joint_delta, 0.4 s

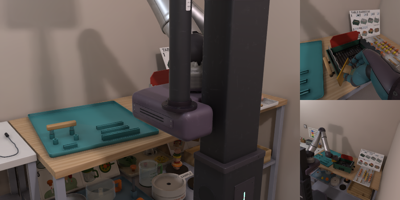R joints 1 45 -75 140 109 78 -91, 325 -213 223, 38 37 -85, 71 -70 2, 11, tips 16 29 124, 15 65 125, 7 45 63, -10 43 56, -22 42 51. Torso joints 758. Base. Camera -650 665 520, 78 -56 -29, -59 -81 -1

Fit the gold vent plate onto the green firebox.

R524553550494666408586489t502527490i504473489m500500500r500500500l500500500 B500500500
